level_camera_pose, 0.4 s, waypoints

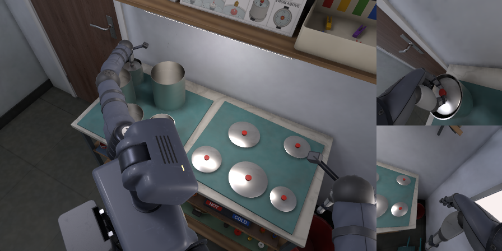R 403 677 259, 0 100 0, 86 0 51, 96, tips 15 -12 123, 21 106 124, 4 106 125, -13 107 122, -28 104 102. L -316 986 1160, 1 100 2, 34 1 -94, 7, tips 17 -31 124, 19 -60 126, 7 -45 62, -10 -43 56, -22 -42 51. Base. Camera 1113, 1 80 59, 100 -1 0
R601669315500600500586500551096t500500500i500500500m500500500r500500500l500500500 L421747540501600502534501406007t500500500i500500500m500500500r500500500l500500500 B500500500

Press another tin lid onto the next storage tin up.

L421747540500600503534502406015t499506500i498493500m500500503r500501502l500501502
